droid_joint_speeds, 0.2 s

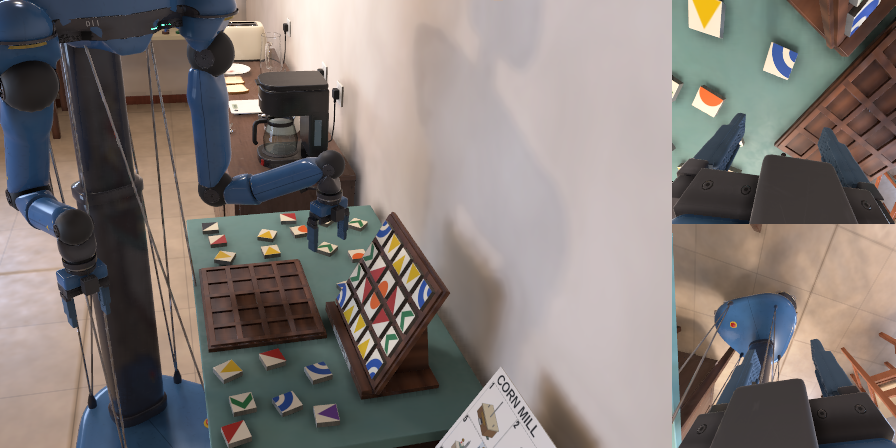R joints 3 -35 141 0 -106 -3, 220 -222 132, 0 0 -100, 0 -100 0, 66. L joints 40 -6 121 0 -115 -40, 309 410 135, 0 0 -100, 0 -100 0, 94. Torso joints 779. Base. Camera 1469 -650 1059, -64 60 -49, 67 74 4

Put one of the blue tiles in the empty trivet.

[0.01, 0.00, 0.00, 0.00, 0.00, -0.01, 0.30, -0.03, 0.03, -0.07, 0.00, 0.05, -0.02, 0.00, 0.000, 0.000, 0.000, 0.00]
